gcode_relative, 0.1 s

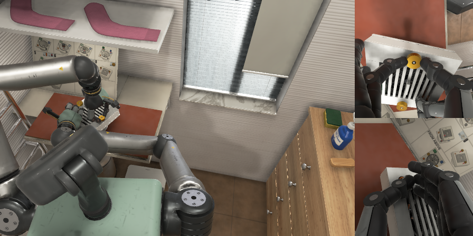R 504 237 125, 87 24 -43, 49 -59 64, 0, tips 0 -7 143, 23 1 146, 0 6 148, -23 5 147. L 482 115 125, 1 0 -100, -89 46 -1, 17, tips 0 19 144, 23 -78 145, 0 -16 146, -23 -78 145. Base. Camera -184 -181 944, 63 -1 -77, 2 -100 2

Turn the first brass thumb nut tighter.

T2 G91 G1 X1.0 Y0.0 Z-0.3 A0.0 B0.0 C2.5 S2.8
